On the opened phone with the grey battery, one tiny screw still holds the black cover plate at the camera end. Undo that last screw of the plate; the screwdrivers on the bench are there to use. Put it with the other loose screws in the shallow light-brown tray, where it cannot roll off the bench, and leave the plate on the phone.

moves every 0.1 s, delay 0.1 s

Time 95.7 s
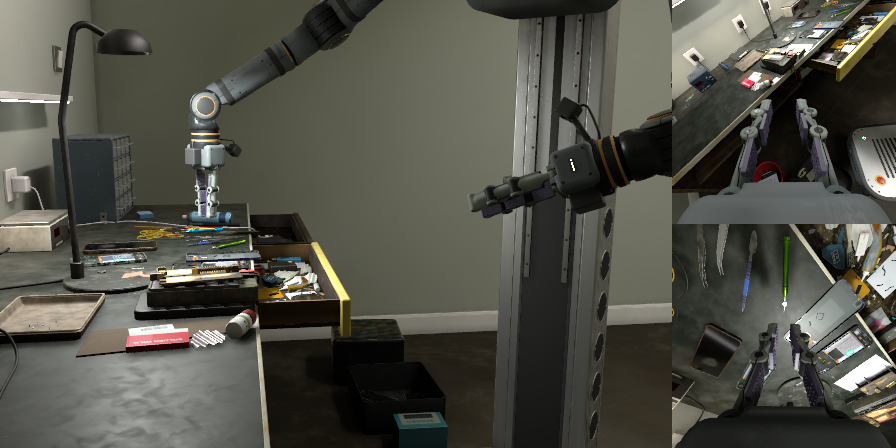C510 R428557619500600500578500437016e497456629 L552532469417537541553531579032e644490511

R501498499
hold
hold
hold
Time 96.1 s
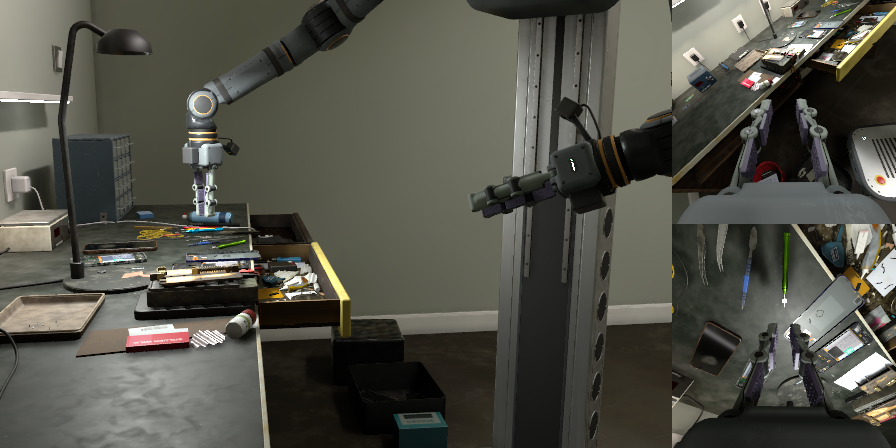C510 R428557619500600500578500437016e497456628 L553532469417537541553531579032e644490511

hold
hold
hold
R501501500 L501502500
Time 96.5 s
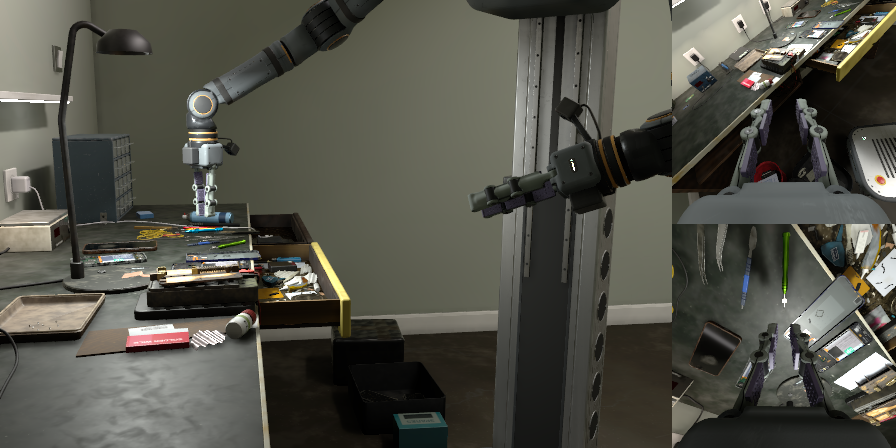C510 R428557619500600500578500437016e497456628 L553532469417537541553531579032e644490511

R501508500e500510498 L501509500e499509500
R502518500e500520498 L501518500e499518500
R501526500e500528498 L501527500e499526500
R501530500e500532495 L501530500e499527500
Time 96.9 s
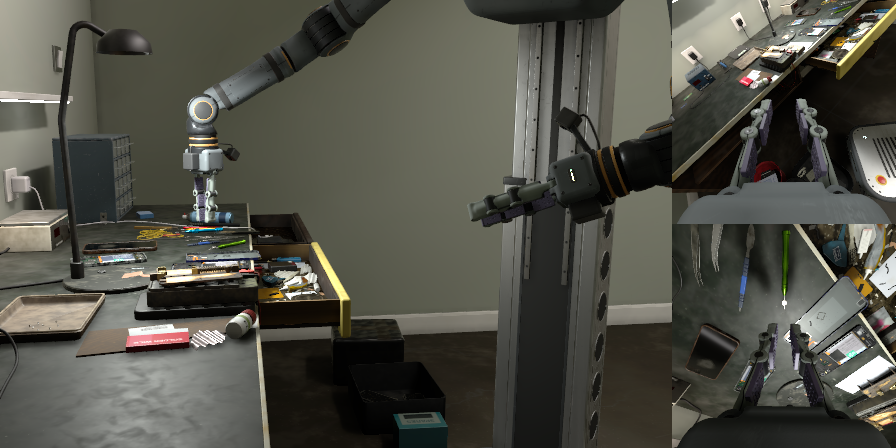C510 R428561619500600500578500437016e497459627 L552536469417537541553531579032e644493510

R501529500e500531495 L502530500e499526500
R501526500e500528498 L502526500e499525500
R501521501e500523502 L502521500e501525501
R501513501e499516506 L501514501e502522501
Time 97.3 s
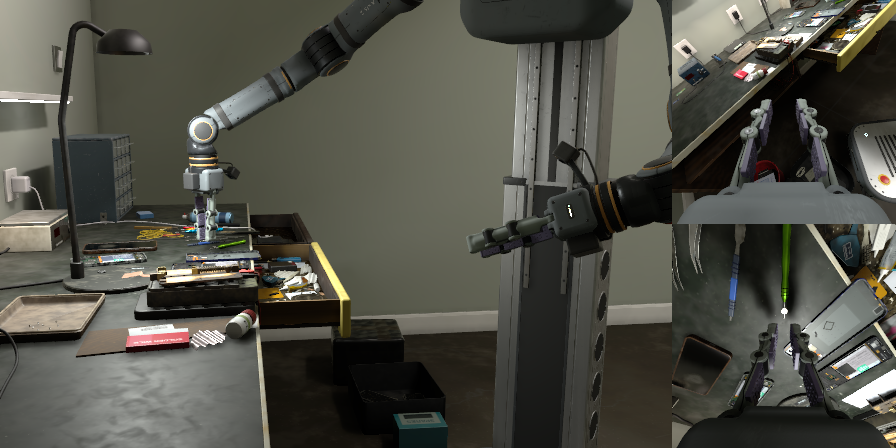C510 R428571618500600500578500437016e497470626 L553547469417537541553531579032e644502510

hold
hold
R502498500 L502499500
hold
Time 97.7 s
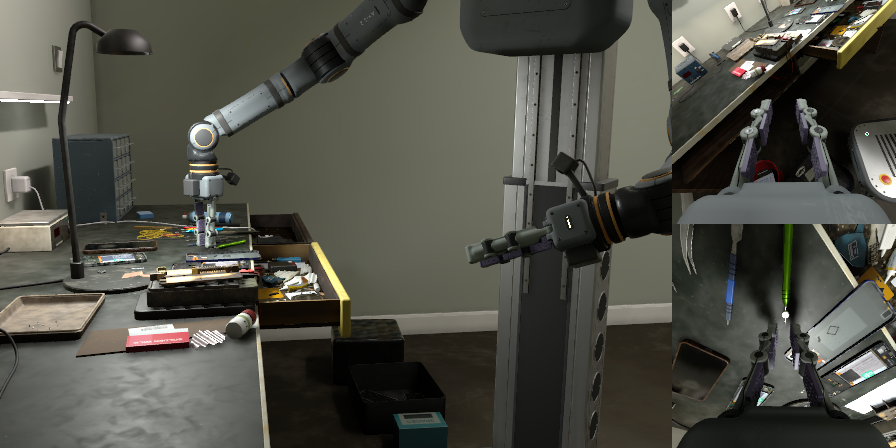C510 R428574619500600500578500437016e497474628 L552549469417537541553531579032e644508511

hold
hold
hold
hold
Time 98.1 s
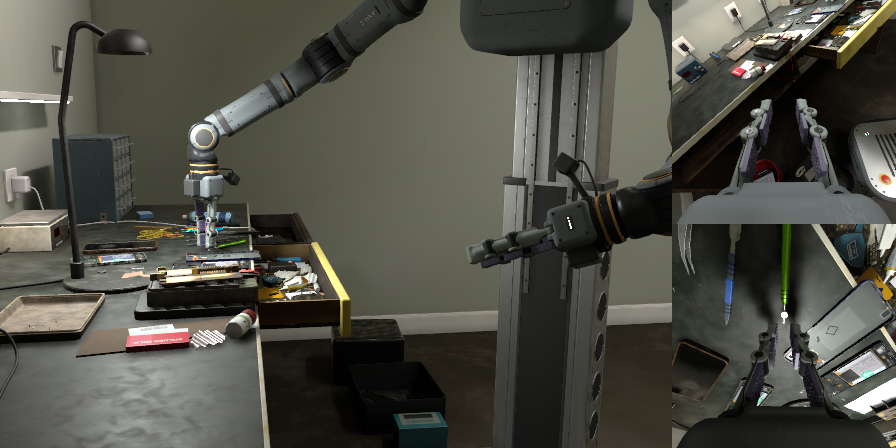C510 R428574618500600500578500437016e497474628 L553550469417537541553531579032e644508511

hold
hold
hold
hold
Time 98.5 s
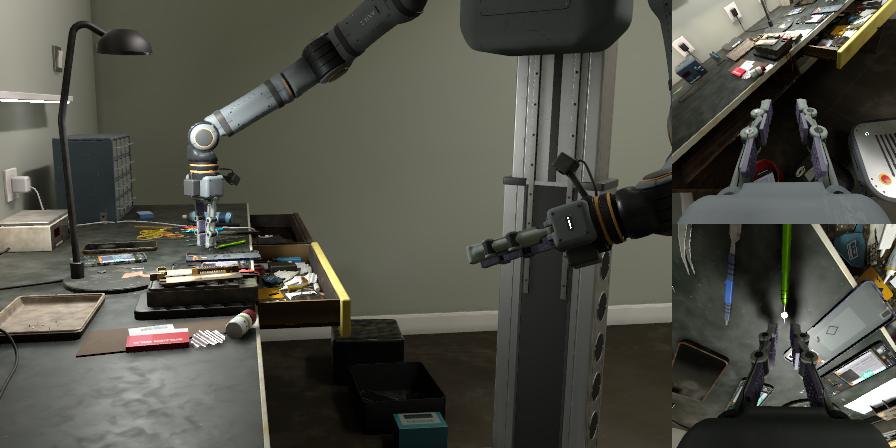C510 R428574619500600500578500437016e497474628 L553550469417537541553531579032e644508511

hold
hold
hold
hold
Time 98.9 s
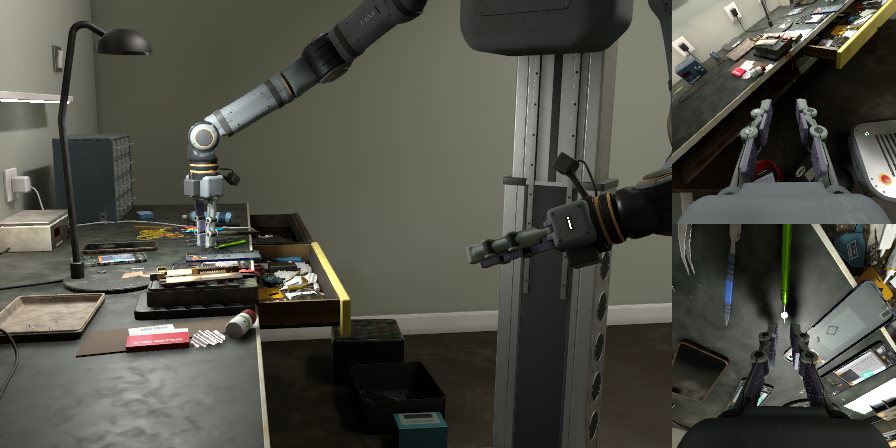C510 R428574619500600500578500437016e497474628 L553550469417537541553531579032e644508511

hold
hold
hold
hold
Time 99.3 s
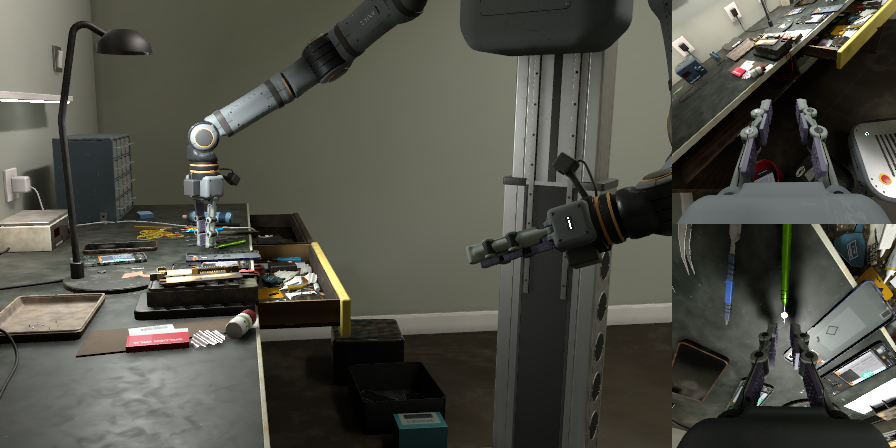C510 R428574619500600500578500437016e497474628 L553550469417537541553531579032e644508511

hold
hold
hold
hold
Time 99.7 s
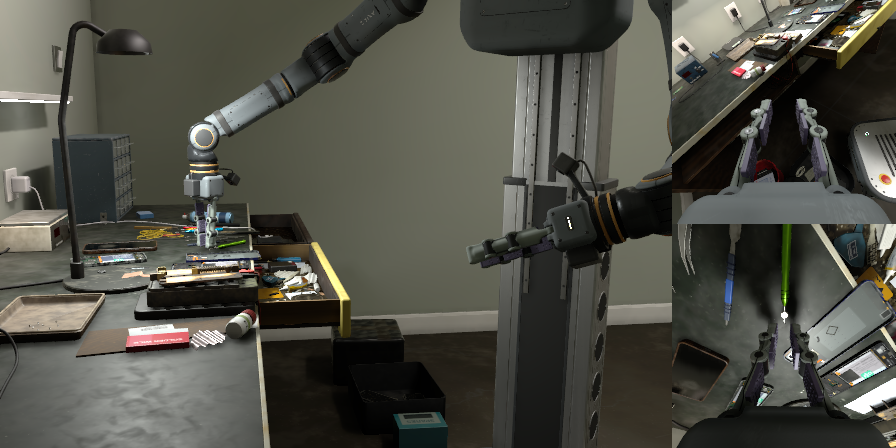C510 R428574619500600500578500437016e497474628 L553550469417537541553531579032e644508511

hold
hold
R502503501500500500497
R502508502
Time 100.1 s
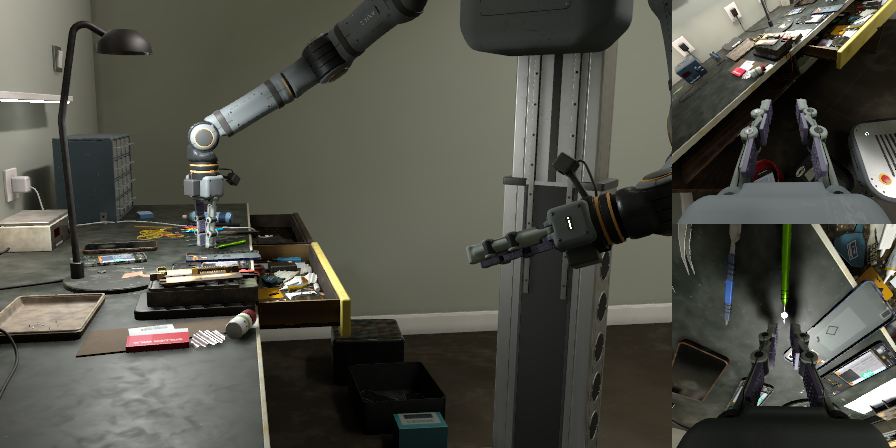C510 R428574619500600500578500437016e497474627 L553550469417537541553531579032e644508511

R502510502
R501508500
R501505500
hold
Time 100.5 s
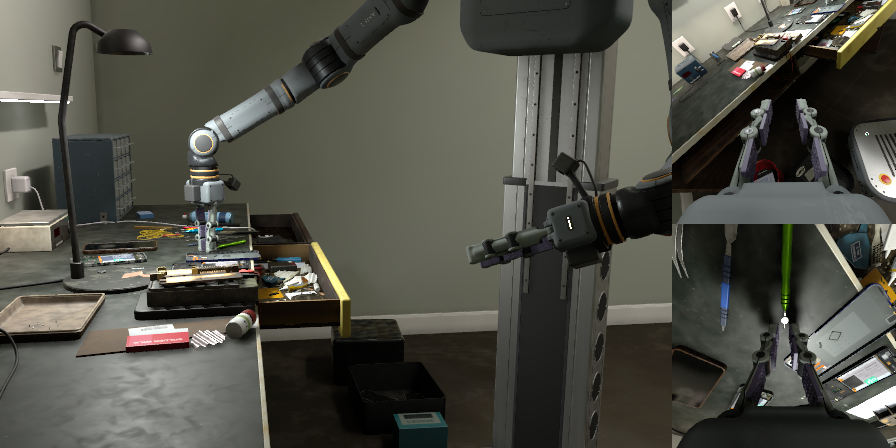C510 R428577619500600500578500437013e497476625 L553550469417537541553531579032e644508511

hold
R501502500500500500494
hold
R501502500500500500497
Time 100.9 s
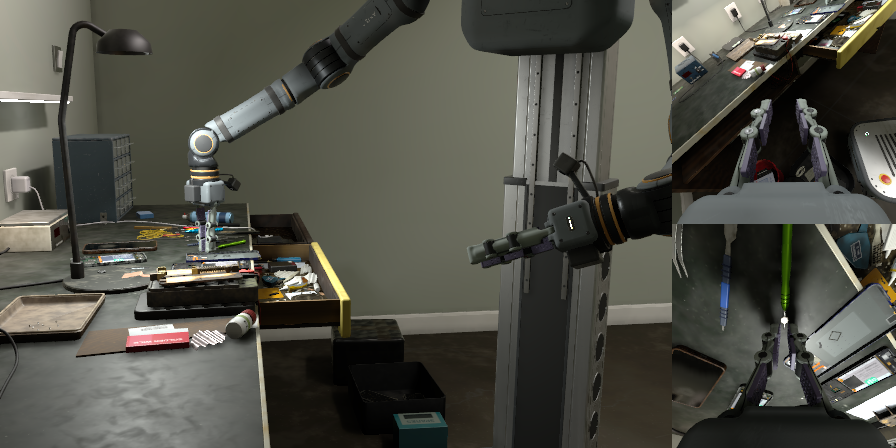C510 R428577619500600500578500437005e497477624 L553550469417537541553531579032e644508511

R501501501500500500497
hold
R502501500500500501497
hold
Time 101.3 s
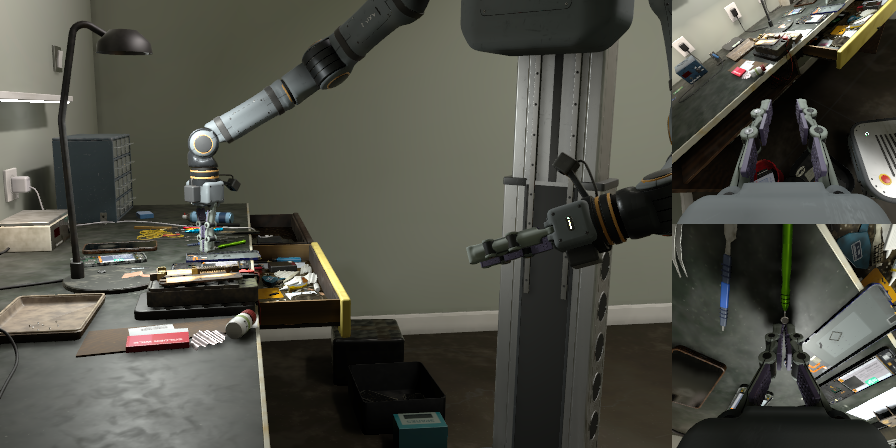C510 R428577619500600500578500437002e497477624 L553550469417537541553531579032e644508511

R502499500
R502498500
R501497500
R501496500
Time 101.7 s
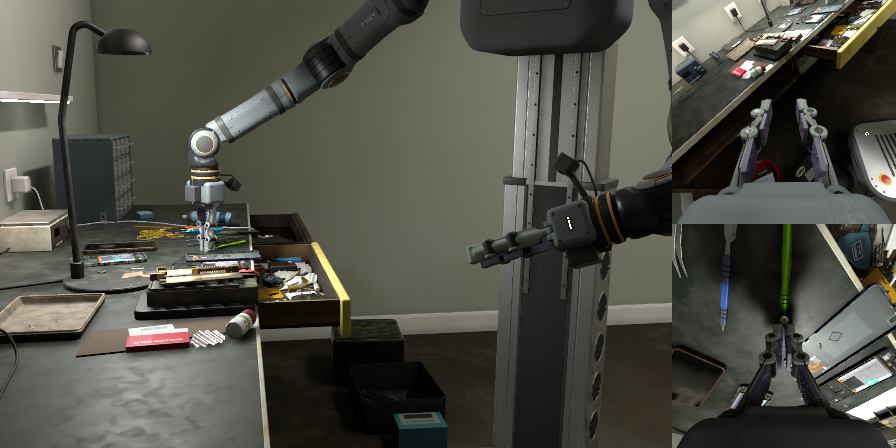C510 R428577619500600500578500437001e497476625 L553550469417537541553531579032e644508511

hold
hold
hold
hold
R501498500
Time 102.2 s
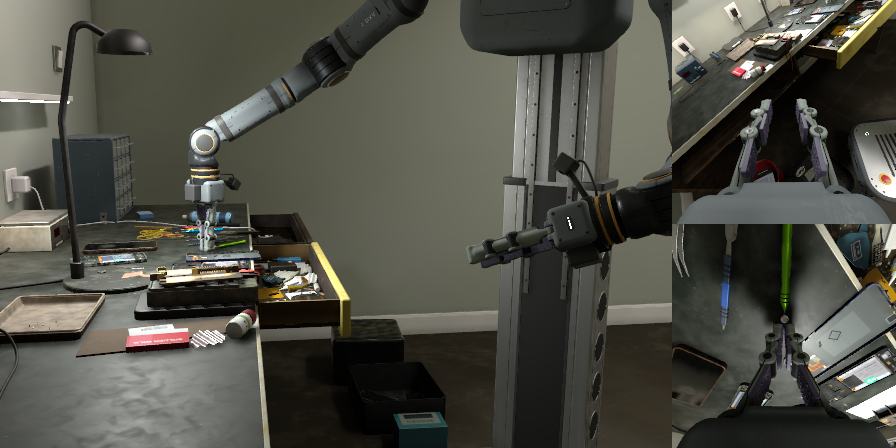C510 R428577619499600500578500437001e497476626 L553550469417537541553531579032e644508511

R500498499
R499498497
R498497496
R498497495
R498496496
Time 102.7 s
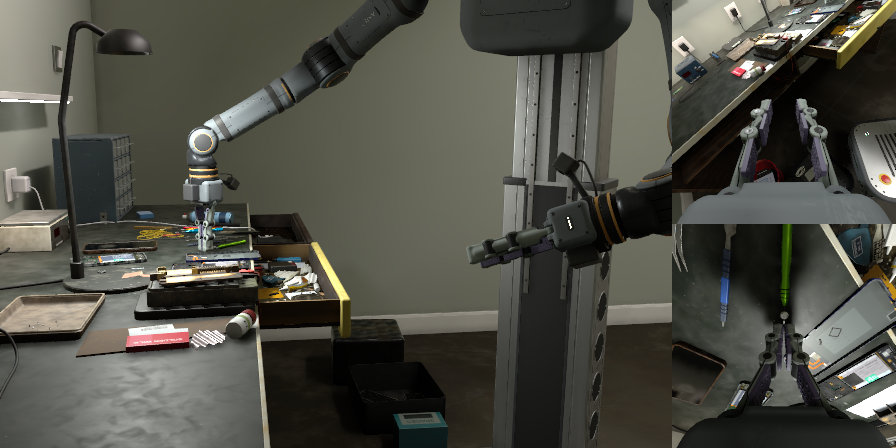C510 R427576618499600500578500437001e497476625 L553550469417537541553531579032e644508511

R499497497
hold
hold
hold
R501492497
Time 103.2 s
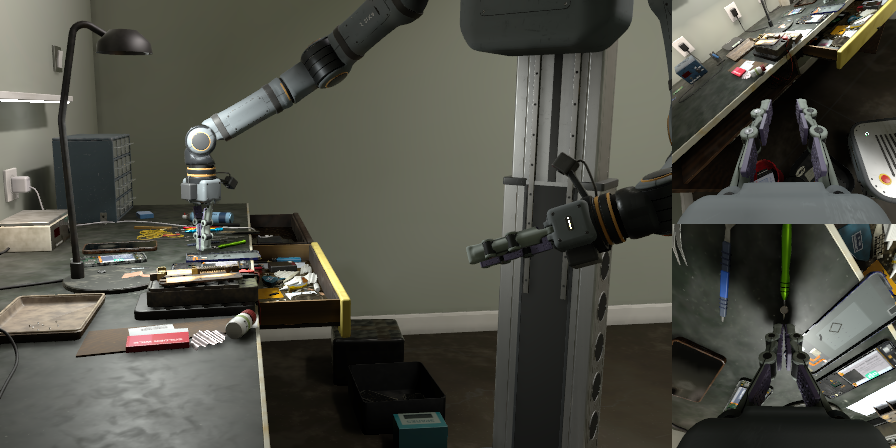C510 R427576617500600500578500437001e496476624 L553550469417537541553531579032e644508511

R501484493
R501474488
R503469483
R503464473498500501500
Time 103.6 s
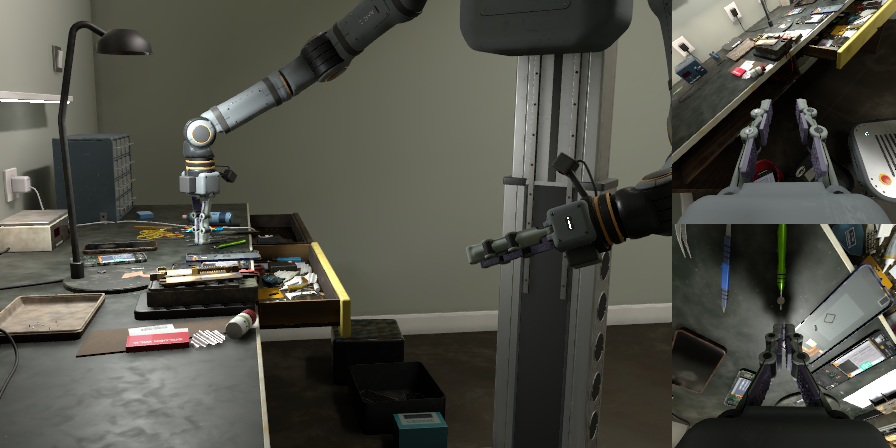C510 R427570614499600500578501437001e496473627 L553550469417537541553531579032e644508511

R503463463497500502500
R501468449494499504500
R500475440492498505500
R499482433491498506500
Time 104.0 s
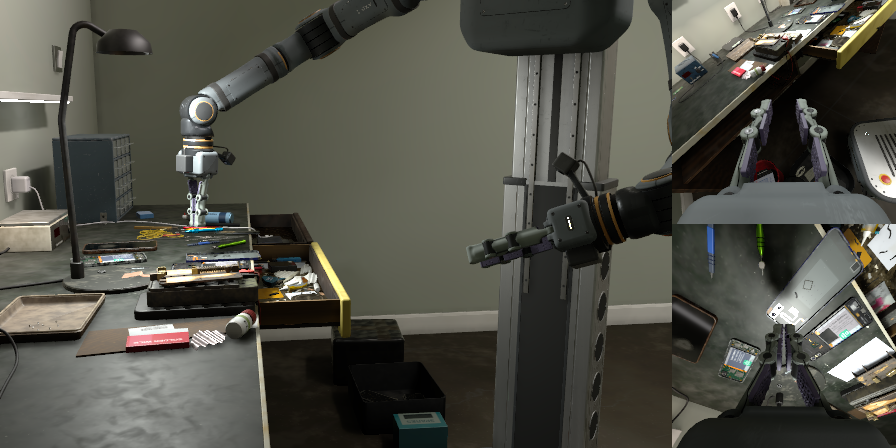C510 R427559600496600496578501438001e493461632 L553550469417537541553531579032e644508511

R497486431490498507500
R495490430490499507500
R493492430489498508500
R490494429489498508500
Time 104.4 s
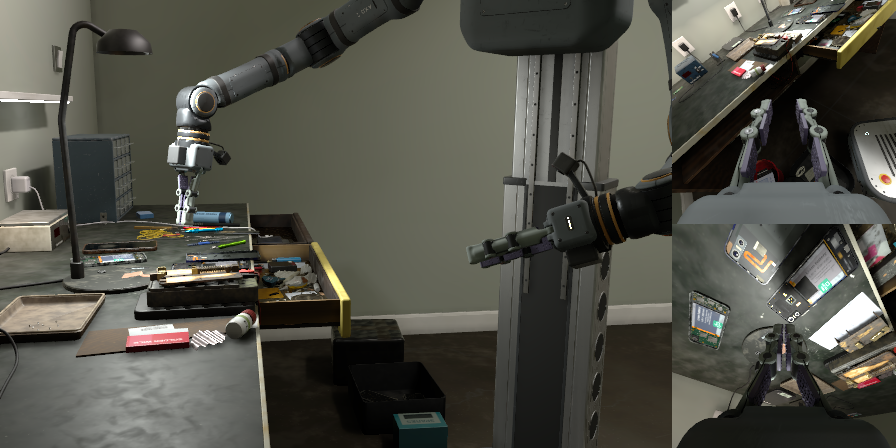C510 R425555576488598485579500439001e493466630 L553550469417537541553531579032e644508511

R488494430489498508500
R485495431489498508500
R483496432489498508500
R482497436489498508500
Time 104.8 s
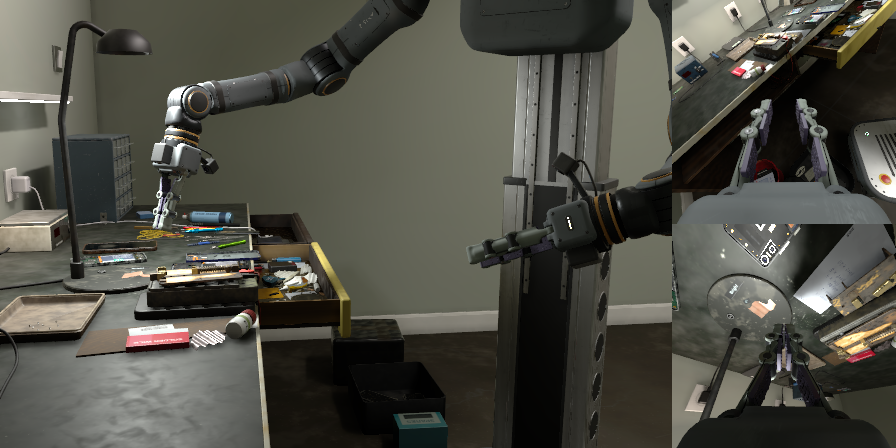C510 R420553548479593471581500442001e496483613 L553550469417537541553531579032e644508511

R482498441490499508500
R484498449492499507500
R486498457493499506500
R490498466494499505500
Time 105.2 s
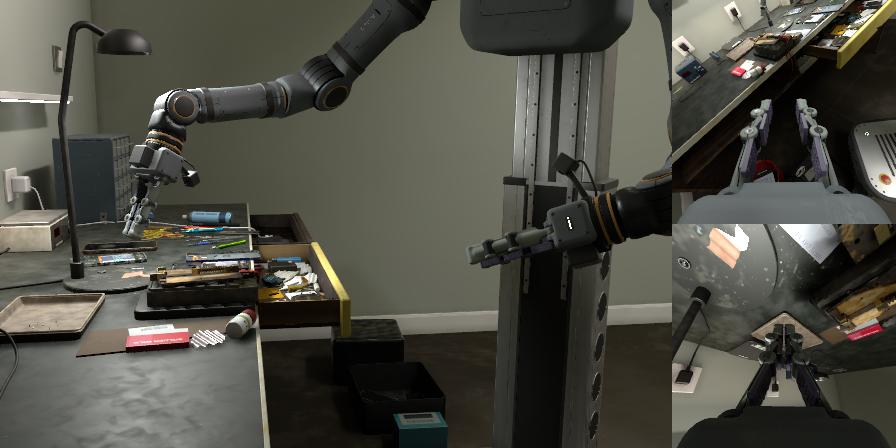C510 R414553530473588461582500443001e496488600 L553550469417537541553531579032e644508511

R492499475495500504500
R496500486497500503500
hold
hold
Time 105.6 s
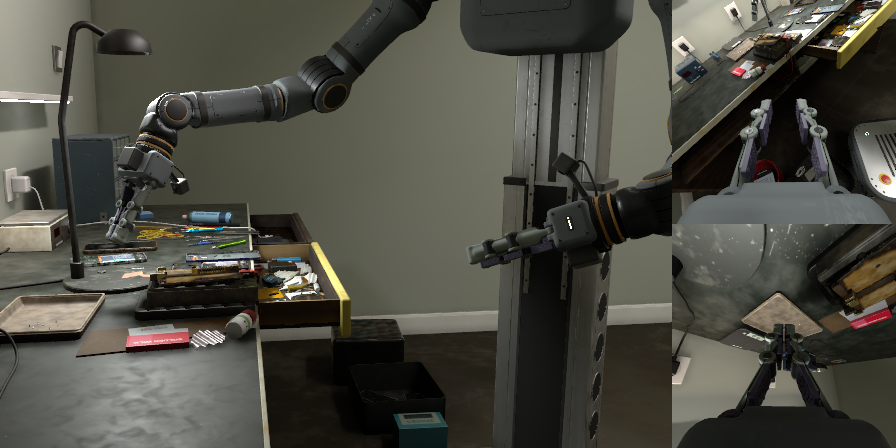C510 R411553522470585456582500443001e495489591 L553550469417537541553531579032e644508511

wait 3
R501499501
hold
R501499502
hold
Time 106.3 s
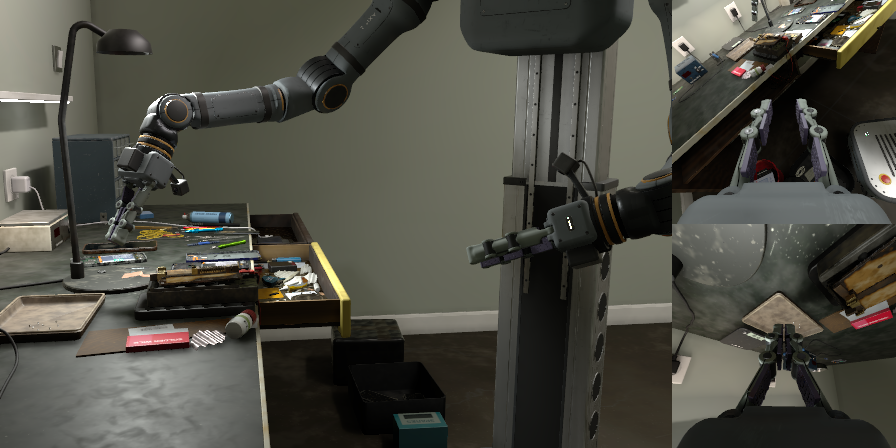C510 R411553522470585456582500443001e496489591 L553550469417537541553531579032e644508511

hold
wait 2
R501498500 L501500500
L501502500
Re499504500 L501504500e499505499
